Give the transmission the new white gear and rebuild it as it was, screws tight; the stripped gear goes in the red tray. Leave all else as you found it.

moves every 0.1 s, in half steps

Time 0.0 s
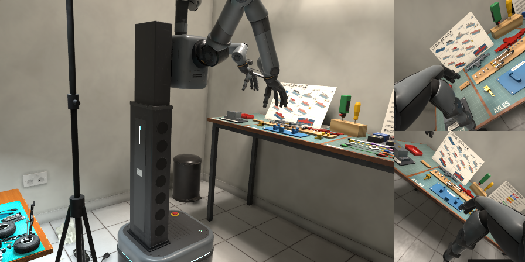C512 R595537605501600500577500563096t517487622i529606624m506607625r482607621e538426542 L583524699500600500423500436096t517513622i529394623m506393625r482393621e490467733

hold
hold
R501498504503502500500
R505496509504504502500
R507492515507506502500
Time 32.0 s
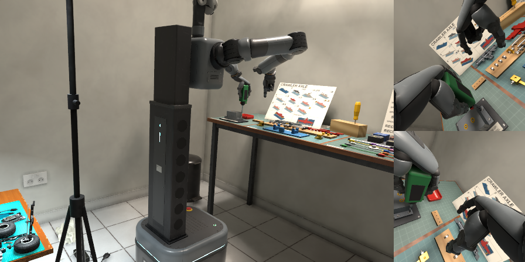C512 R614533713500600501536499593051t517501624i528592625m506544575r487541566e613464601 L581538732504600503414505450036t516482623i526430624m506430625r484413621e481474762

hold
hold
L498518504
hold
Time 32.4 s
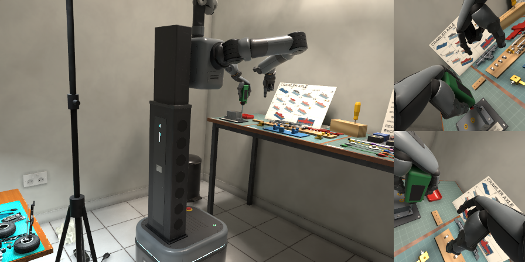C512 R614533713500600501536499593051t517501624i528592625m506544575r487541566e613464601 L581538732504600503414505450036t516482623i526430624m506430625r484413621e481474762

hold
hold
L497518502
hold
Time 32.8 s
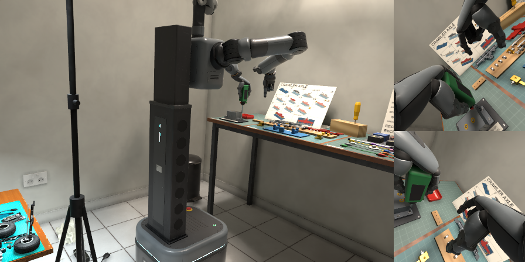C512 R614533713500600501536499593051t517501624i528592625m506544575r487541566e613464601 L581538732504600503414505450036t516482623i526430624m506430625r484413621e481474762

hold
hold
L498518504
hold
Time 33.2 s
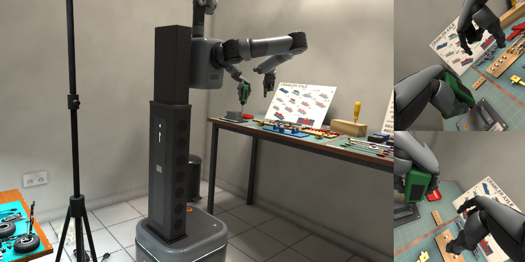C512 R614533713500600501536499593051t517501624i528592625m506544575r487541566e613464601 L581538732504600503414505450036t516482623i526430624m506430625r484413621e481473762

hold
L497518502
hold
hold
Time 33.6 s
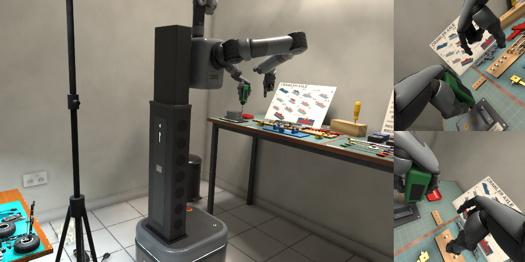C512 R614533713500600501536499593051t517501624i528592625m506544575r487541566e613464601 L581538732504600503414505450036t516482623i526430624m506430625r484413621e481473762

hold
hold
hold
hold
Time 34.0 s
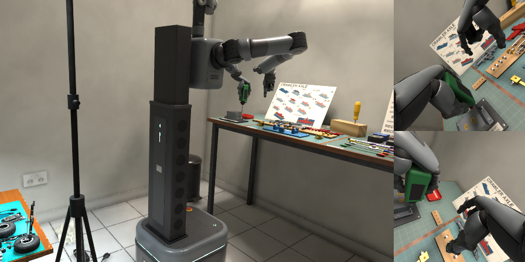C512 R614533713500600501536499593051t517501624i528592625m506544575r487541566e613464601 L581537732504600503414505450036t516482623i526430624m506430625r484413621e481473762

L500520503
hold
hold
L498510501
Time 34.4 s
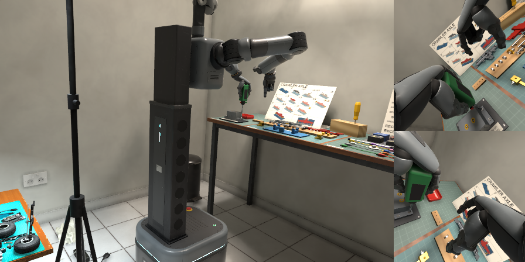C512 R614533713500600501536499593051t517501624i528592625m506544575r487541566e613464601 L581537732504600503414505450036t516482623i526430624m506430625r484413621e481473762

L500500500
L501496502
L500494500
hold
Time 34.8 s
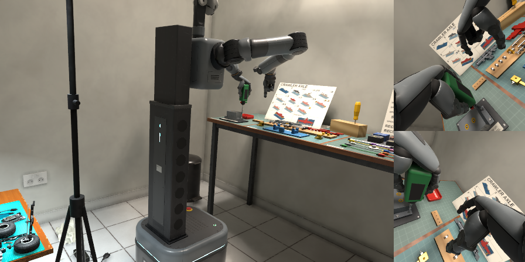C512 R614534713500600501536499593051t517501624i528592625m506544575r487541566e613464601 L581537732503600503414504450036t516482623i526430624m506430625r484413621e481473762

L499492498
L500492500
L500490500
L500490500
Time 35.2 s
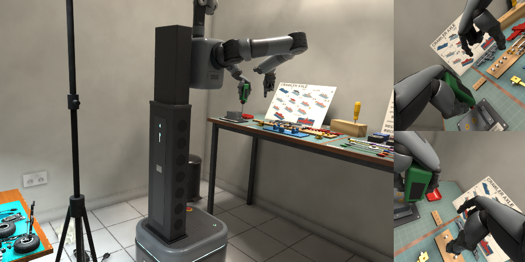C512 R614533713500600501536499593051t517501624i528592625m506544575r487541566e613464601 L581536732503600503414504450036t516482623i526430624m506430625r484413621e481472762

L499488498
L479484481
L456484458
L458496464500500497500
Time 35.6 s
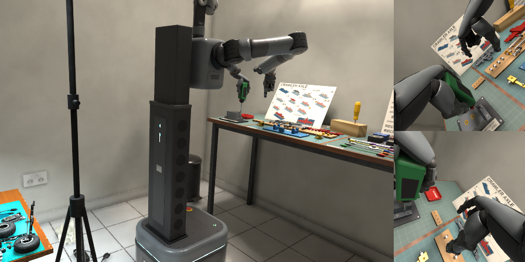C512 R614533713500600501536499593051t517501624i528592625m506544575r487541566e613464601 L577533728503600503414504450036t516482623i526430624m506430625r484413621e479471762

L477510490
L494516502
L501510504
hold
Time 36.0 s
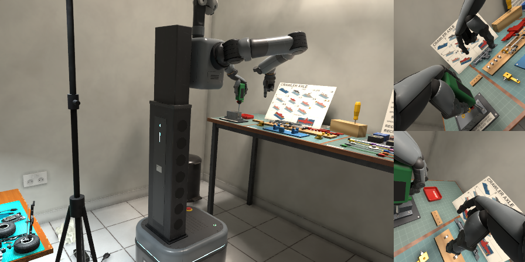C512 R614533713500600501535499593051t517501624i528592625m506544575r487541566e613464601 L574536727504600503414505450036t516482623i526430624m506430625r484413621e477472762

L500498500
hold
L499498498
hold
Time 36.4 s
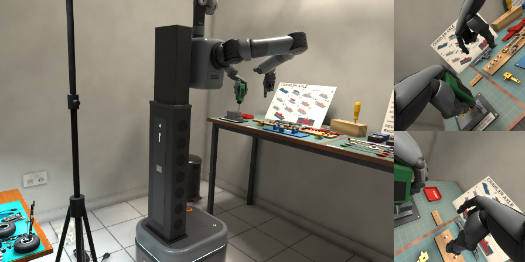C512 R614533713500600501536499593051t517501624i528592625m506544575r487541566e613464601 L574536727504600503414505450036t516482623i526430624m506430625r484413621e477472762

L500502500
L500504500498500501500
L500510500
L499514498
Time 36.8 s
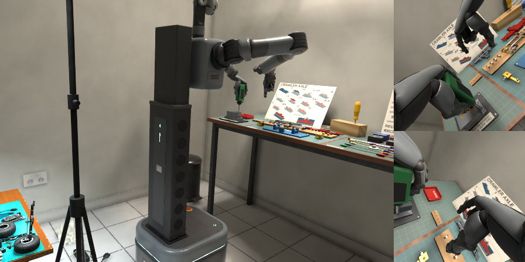C512 R614533713500600501536499593051t517501624i528592625m506544575r487541566e613464601 L574537727504600502414505450036t516482623i526430624m506430625r484413621e477472762

L499518498
L499522498
hold
L498522501
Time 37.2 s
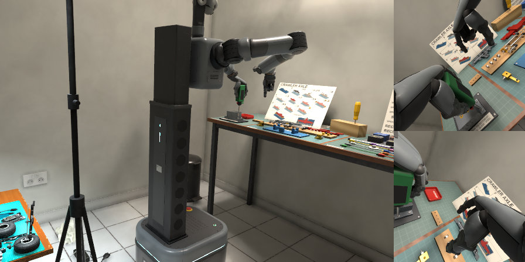C512 R614533713500600501535499593051t517501624i528592625m506544575r487541566e613464601 L574538727505600503414505450036t516482623i526430624m506430625r484413621e478473762

hold
hold
L497522502
hold
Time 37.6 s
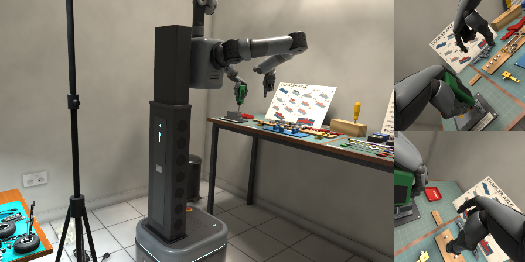C512 R614533713500600501536499593051t517501624i528592625m506544575r487541566e613464601 L574538727504600503414505450036t516482623i526430624m506430625r484413621e478473762

hold
hold
L497522502
hold
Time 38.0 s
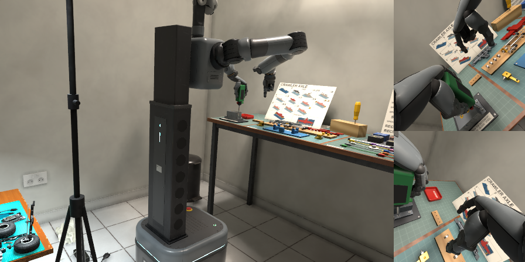C512 R614533713500600501536499593051t517501624i528592625m506544575r487541566e613464601 L574538727504600503414505450036t516482623i526430624m506430625r484413621e478473762

L497522502
hold
L498522501
hold
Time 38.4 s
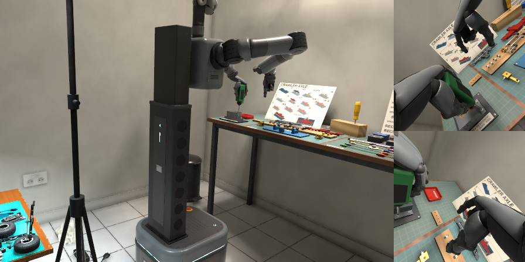C512 R614533713500600501536499593051t517501624i528592625m506544575r487541566e613464601 L574538727504600503414505450036t516482623i526430624m506430625r484413621e478473762

L497520502
hold
hold
hold
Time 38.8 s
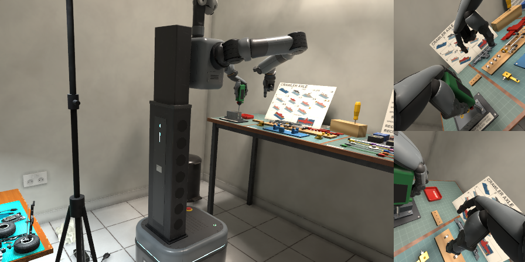C512 R614533713500600501536499593051t517501624i528592625m506544575r487541566e613464601 L574538727504600503414505450036t516482623i526430624m506430625r484413621e478473762

hold
hold
hold
hold
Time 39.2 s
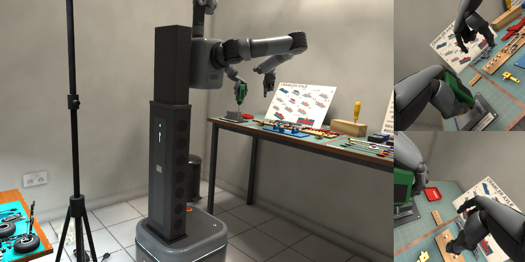C512 R614533713500600501536499593051t517501624i528592625m506544575r487541566e613464601 L574537727505600503414505450036t516482623i526430624m506430625r484413621e478473762

hold
hold
hold
hold
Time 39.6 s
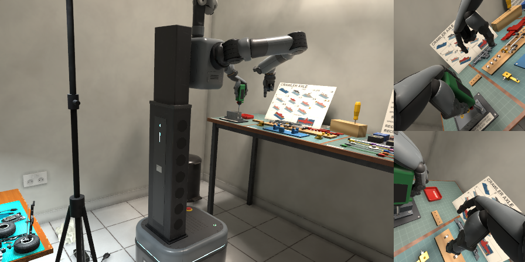C512 R614533713500600501536499593051t517501624i528592625m506544575r487541566e613464601 L574537727504600503414505450036t516482623i526430624m506430625r484413621e478473762

hold
hold
hold
hold
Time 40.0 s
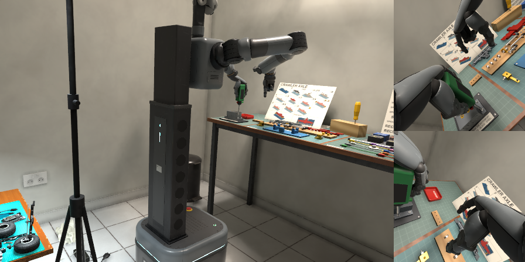C512 R614533713500600501536499593051t517501624i528592625m506544575r487541566e613464601 L574537727504600503414505450036t516482623i526430624m506430625r484413621e478473762

hold
L501510502
L500498500
L501496502
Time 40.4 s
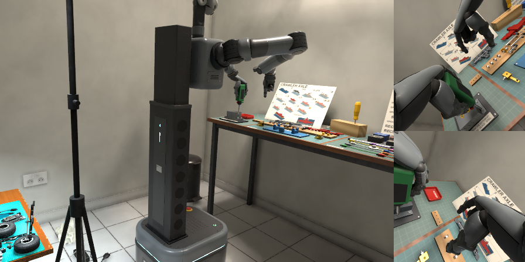C512 R614533713500600501536499593051t517501624i528592625m506544575r487541566e613464601 L574537727504600502414504450036t516482623i526430624m506430625r484413621e478472762

L500496500
L499494498
L499492498
L500492500
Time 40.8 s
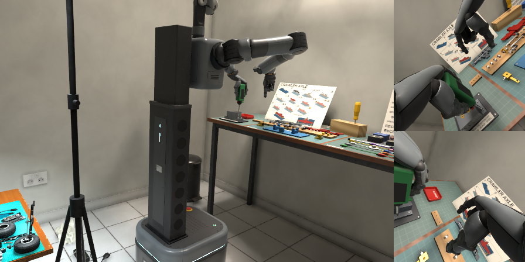C512 R614533713500600501536499593051t517501624i528592625m506544575r487541566e613464601 L574537727504600502414504450036t516482623i526430624m506430625r484413621e477472762

L500490500
L500482500
L499474498
L499462498
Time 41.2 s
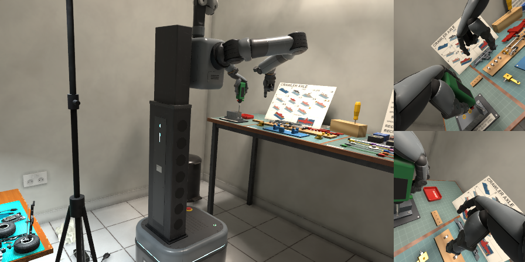C512 R614533713500600501536499593051t517501624i528592625m506544575r487541566e613464601 L574534727504600502414505450036t516482623i526430624m506430625r484413621e477471762

L497454502
L479450525e458468498
L459454548
L443470566499500498500
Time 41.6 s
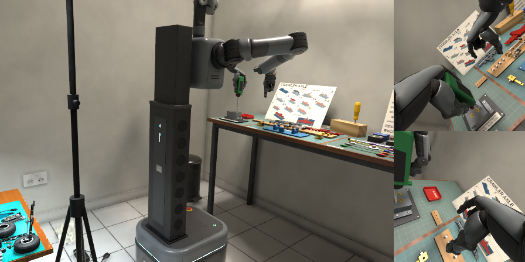C512 R614533713500600501536499593051t517501624i528592625m506544575r487541566e613464601 L572525730504600502414505450036t516482623i526430624m506430625r484413621e469465761

L435492572
L440518569
L451538557
L472550532500500500500
